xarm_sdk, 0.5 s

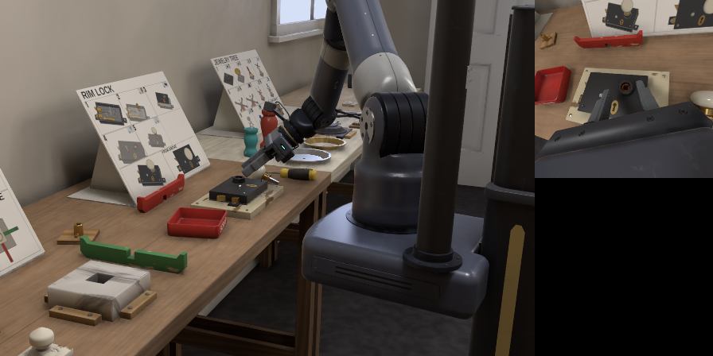R 519 -252 836, 65 41 -64, 53 -85 0, 46. Base. Camera -315 1121 1266, 47 -84 -27, -87 -50 2
arm.set_servo_cartesian([518.8, -252.3, 836.0, 180.0, -49.8, 32.2])
arm.set_gripper_position(355)
base.move(0.0, 0.0, 0.0)

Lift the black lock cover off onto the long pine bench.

arm.set_servo_cartesian([535.0, -242.8, 816.2, 180.2, -49.9, 32.0])
